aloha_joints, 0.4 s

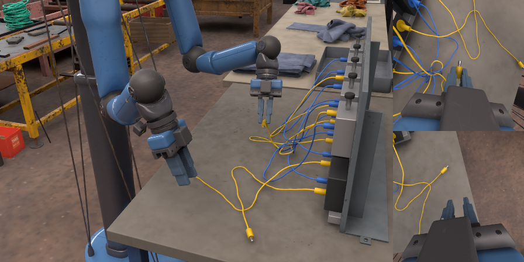R joints 42 1 124 14 -106 -31, 408 -441 172, 38 -3 -93, -9 -100 0, 24. L joints -19 12 102 25 -97 -54, 492 -30 138, 9 -48 -87, -98 -18 0, 13. Torso joints 775. Base. Camera 732 -1136 681, -35 82 -46, 93 37 -4
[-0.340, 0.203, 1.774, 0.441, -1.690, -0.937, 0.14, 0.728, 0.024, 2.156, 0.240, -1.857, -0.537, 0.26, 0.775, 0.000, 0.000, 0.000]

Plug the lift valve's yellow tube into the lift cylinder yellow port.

[-0.156, 0.156, 1.955, 0.388, -1.744, -0.718, 0.00, 0.728, 0.024, 2.156, 0.239, -1.857, -0.537, 0.26, 0.775, 0.000, 0.000, 0.000]
